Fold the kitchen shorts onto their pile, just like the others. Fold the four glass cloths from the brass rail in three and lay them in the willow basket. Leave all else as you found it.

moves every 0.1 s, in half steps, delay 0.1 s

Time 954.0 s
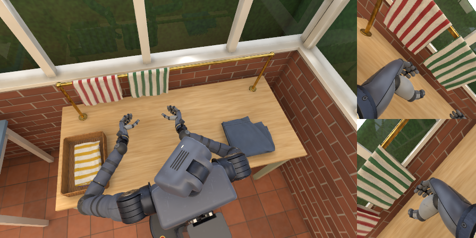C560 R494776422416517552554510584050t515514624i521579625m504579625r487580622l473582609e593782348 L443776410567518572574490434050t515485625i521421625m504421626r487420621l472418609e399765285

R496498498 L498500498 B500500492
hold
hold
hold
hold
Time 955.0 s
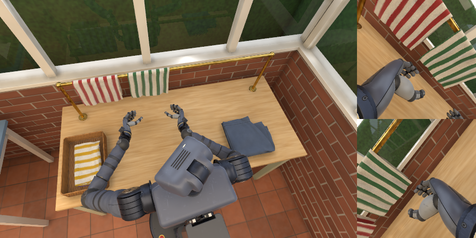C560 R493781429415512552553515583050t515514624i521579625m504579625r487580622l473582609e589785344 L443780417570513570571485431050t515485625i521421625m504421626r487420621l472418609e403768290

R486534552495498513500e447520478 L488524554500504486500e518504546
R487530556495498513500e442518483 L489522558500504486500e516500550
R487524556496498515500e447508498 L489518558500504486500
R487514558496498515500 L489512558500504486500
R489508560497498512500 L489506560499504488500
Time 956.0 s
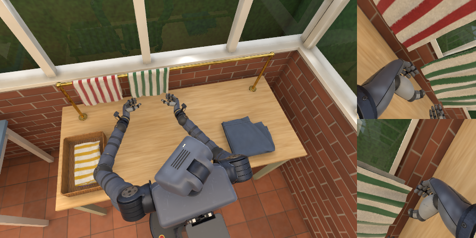C560 R487787458412497547545528585050t515514624i521579625m504579625r487580622l473582609e566783352 L438785447576497565562472427050t515485625i521421625m504421626r487420621l472418609e413761321

R495500525 L497500525
R500498514 L497498512500500498500
R500498504500500500500
R500500498
hold
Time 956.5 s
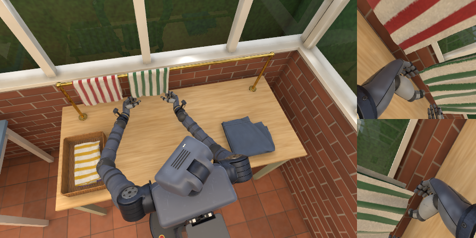C560 R486787462412497547544529585050t515514624i521579625m504579625r487580622l473582609e564781354 L438785450577496564561471426050t515485625i521421625m504421626r487420621l472418609e415759325

R500500500t500505500i500496500m500496500r500496500l500497500 Lt500494500i500504500m500505500r500504500l500506500
R500492500t500506500m500495500r500495500l500496500 L500494500t500493500i500505500m500506500r500505500l500507500
R500486500i500495500r500495500l500496500 L500486500m500506500r500505500l500506500
R500480500t500504500i500496500m500495500r500494500l500496500 L500478500t500495500i500505500m500506500r500505500l500506500
R500476500t500503500i500496500m500496500r500494500l500496500 L500476500t500496500i500505500m500506500r500505500l500506500
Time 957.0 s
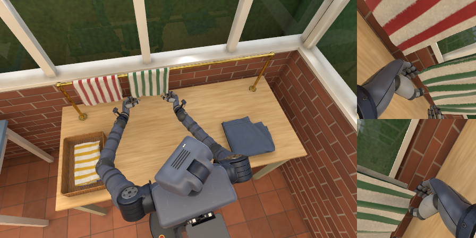C560 R486784462412497547544529585037t515521624i521573625m504573625r487573622l473577609e566781355 L438782450576496564561471426035t515478625i521427625m504429626r487427622l472427609e413758324

R502476500t500503500i500496500m500496500r500494500l500496500 L500478500t500496500m500506500r500505500l500506500
R500482500t500503500i500496500m500495500r500494500l500495500 L500482500t500495500i500505500m500506500r500505500l500505500
R500490500t500503500i500496500r500494500l500495500 L500488500t500495500i500504500m500506500r500505500l500505500
Rt500503500i500497500m500496500r500494500l500495500 Lt500495499i500504500m500506499r500505500l500505500
Rt500503500i500497500m500496500r500494500l500495500 Lt500495499i500505500m500506499r500505500l500505500
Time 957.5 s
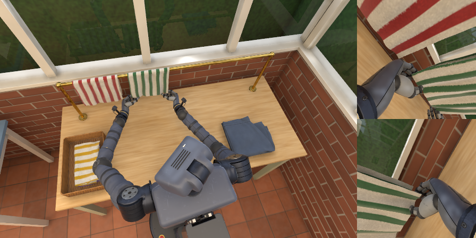C560 R486781462412497547544529585028t515524624i521568625m504567625r487565622l472570609e567780357 L438779450576496564561471426021t515472625i521433625m504437626r487434622l472435609e411756324

Rt500504500i500497500m500496500r500494500l500495500 Lt500496500m500506500r500505500l501505500
Rt500504500i500496500m500495500r500494500l500495500 Li500505500r500505500l501505500
Rt500504500m500495500r500494500l500495500 Lt500497500i500505500m500505500r500505500l500504500
Rt500504500i500496500m500495500r500494500l500494500 Lt500496500i500505500m500505500r500505500l500504500
Rt500504500i500496500m500495500r500494500l500495500 Lt500495500i500505500m500505500r500505500l500504500
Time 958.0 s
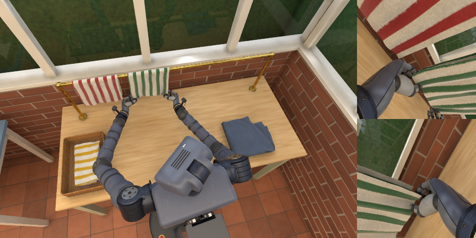C560 R486781462412497547544529585017t515530624i521563625m504560625r487555622l472562609e567780357 L438779450576496564561471426008t515466624i521440625m504445625r487442622l472442609e411756324

Rt500504500m500495500r500494499l500494500 Li500505500m500505500r500505500l500504500
Rt499504500i500496500m500495500r500494499l500494500 Lt500495500i500505500m500506500r500505500l500504500
Rt499504500i500496500m500495500r500495500l500494500 Lt500495500i500505500m500505500r500505500l500504500
Rt500504500i500496500m500495500l500494500 Lt500495500i500505500r500505500l500505500
Rt500505500i500496500m500495500l501494500 Lt500494500i500506499r500505500
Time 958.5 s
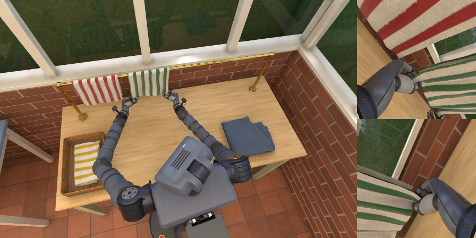C560 R486781462412497547544529585004t515536624i521557625m504552625r487547622l472553610e567780357 L438779450576496564561471426000t515461625i522447626m504451626r487449622l472448609e411756324

Rt500505500i500496500m500495500 Lt500493499i499507498r500504500
Rt500505500i500496500m500496500
Rt500506500i500495500 Lt500490497m500504498
Rt500508500i500494500 Lt501484494i499509497m500506497
Rt500503499i500493499 Lt502479491i499512495m501507496
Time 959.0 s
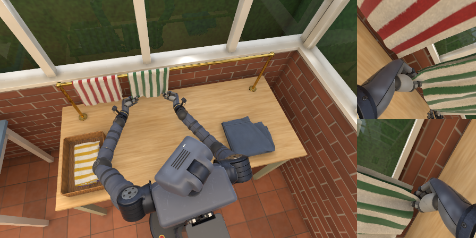C560 R486781462412497547544529585000t515538626i522553626m504550627r487547622l473549609e567780357 L438779450576496564561471426000t515459625i522448626m504452626r487453622l472451609e411756324

R502498500t500509497i499495498m500495498
Rt500516494i499493497m501494497
Rt502523492i498490496m501494497
R500498500t503522492m501495497
hold
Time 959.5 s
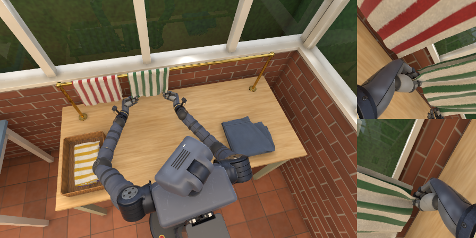C560 R486781462412497547544529585000t514543625i521553626m504547625r487547622l473549609e568780357 L438779450576496564561471426000t515458625i522448626m505452626r487453622l472451609e411756324

Ri499488495
hold
hold
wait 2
R500502500t502518493 L500502500500500502500
R502506500500500498500 L500506500
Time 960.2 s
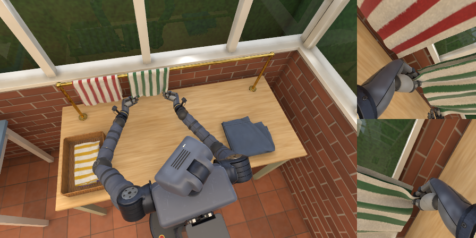C560 R486781462412497547544529585000t515544625i522553626m504547625r487547622l473549609e568780357 L438779450576497564561471426000t515458625i522448626m505452626r487453622l472451609e411756324

R502510500 L502510500498500502500
R502512502500500496500 L502512500498500504500
R502514500502500496500 L502514500
R504514500502500496500 L502518500498500504500
R502518500500500496500 L500520500499500506500
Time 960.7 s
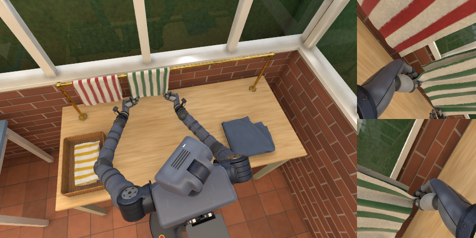C560 R487784462412499547545528585000t515544625i522553626m504547625r487547622l473549609e567780356 L438783450577500564562472426000t515458625i522448626m505452626r487453622l472451609e413757325

R502516502499500494500 L500518500499500506500
R502516500499500494500 L500520500498500504500
R504516500499500494500 L500520502498500504500
R504518500499500494500 L502520502498500504500
R504516500 L502518500499500506500
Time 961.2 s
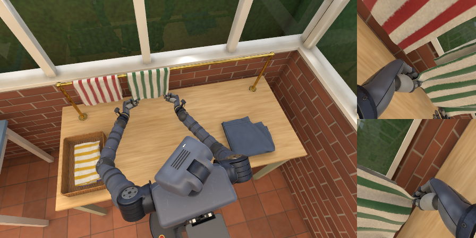C560 R488789462412505547546525585000t515544625i522553626m504547625r487547622l473549609e567780356 L438789451577504564563474427000t515458625i522448626m505452626r487453622l472451609e415758326

R502516500500500496500 L500518500499500506500
R502516500501500494500 L500518500498500504500
R502516500501500494500 L502520500498500504500
R502518500500500496500 L502520500498500504500
R502516500500500496500 L500516502498500504500
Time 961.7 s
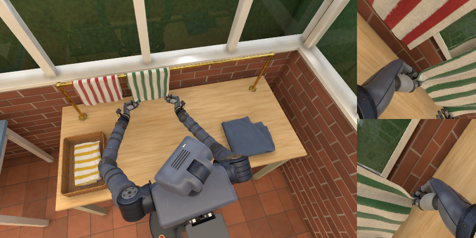C560 R488794462412508547547523585000t515544625i522553626m504547625r487547622l473549609e566781355 L438794451576508564564476427000t515458625i522448626m505452626r487453622l472451609e417760327

R502514500500500496500 L500512502500500504500
R502510500500500496500 L500510500500500504500
R500506500 L502508500
L500502500
hold
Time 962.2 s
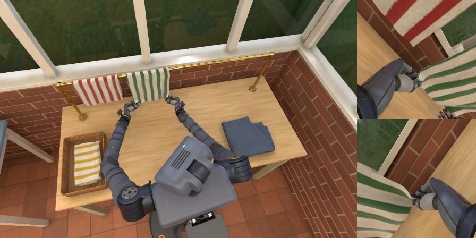C560 R488796462412510546548522585000t515544625i522553626m504547625r487547622l473549609e566781355 L439796451576510564564478427000t515458625i523448626m505452626r487453622l472451609e419760328

hold
L500500500
hold
hold
hold
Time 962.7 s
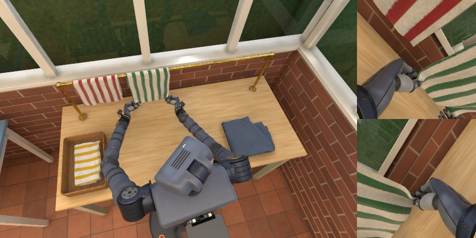C560 R488796462412510546548523585000t515544625i522553626m504547625r487547622l473549609e566781355 L438796451576510564564478427000t515458625i523448626m505452626r487453622l472451609e419760328

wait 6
Lt501482493
Lt501492497i498503499m499497499r499492501l498493502
Lt500512500i499485501m499483500r499481501l497483502
Lt500526500i500478500m499474500r499474501l500471500
Lt500529500i499476499m500472500r500476499
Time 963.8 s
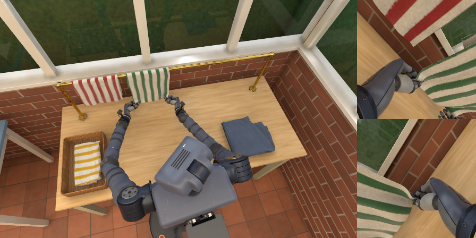C560 R488796462412510547548522585000t515544625i522553626m504547625r487547622l473549609e566781355 L438796451576510564564478427026t515474625i522432627m504432626r486432623l470429611e419760328

Lt500519500i499483499m500484500r501486499l502487499
Li499492499m500493499r501492499l502493499
hold
hold
hold
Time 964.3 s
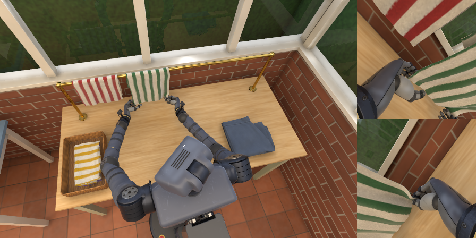C560 R488796462412510547548522585000t515544625i522553626m504547625r487547622l473549609e566781355 L438796451576510564564478427051t515486625i521420625m504421625r487420622l473418609e419760328

Lt500499500
hold
L498500498
L496500498
L494500499
L490498497
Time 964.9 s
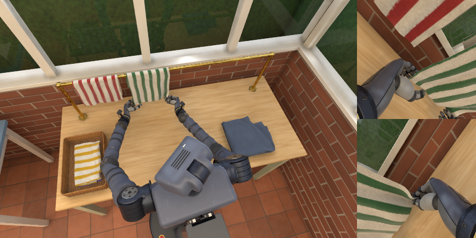C560 R488796462412510547548522585000t515544625i522553626m504547625r487547622l473549609e566781355 L437796451576510564564478427050t515485625i521420625m504421625r487420622l473418609e419760327

L485498496
L481500496
L477500495
L475500495
L477498493
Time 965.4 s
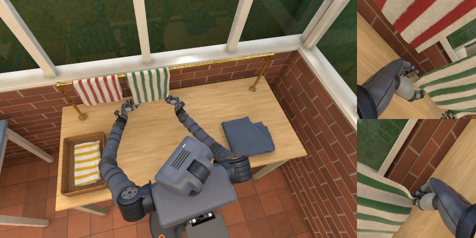C560 R488796462412510547548522585000t515544625i522553626m504547625r487547622l473549609e566781355 L432796450576510564564478427050t515485625i521420625m504421625r487420622l473418609e416759327

L486496484498498504500
L495490472497496506500
L500482454493494511500
L501474441492492515500
L503468439492490519500
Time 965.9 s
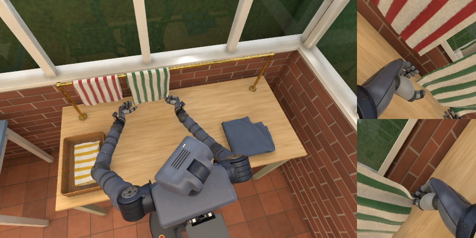C560 R488796462412510546548522585000t515544625i522553626m504547625r487547622l473549609e566781355 L430793440572519567570480431050t515485625i521420625m504421625r487420622l473418609e406758315

L506464449492490521500
L508464467499494522500e478496464
L508468481503500526500e487498477
L507470487507504525500
L505468489507504525500
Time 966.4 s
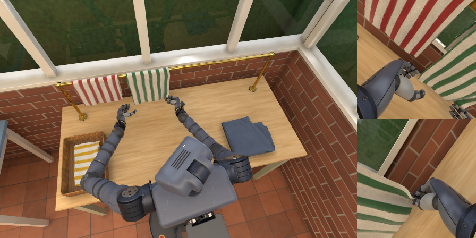C560 R488796462412510546548523585000t515544625i522553626m504547625r487547622l473549609e566781355 L431784431562535570575498434050t515485625i521420625m504421625r487420622l473418609e399757306

L505472489507502525500
L505470489507502527500
L505472489507502527500
L505472491507502525500
L507474493507502525500
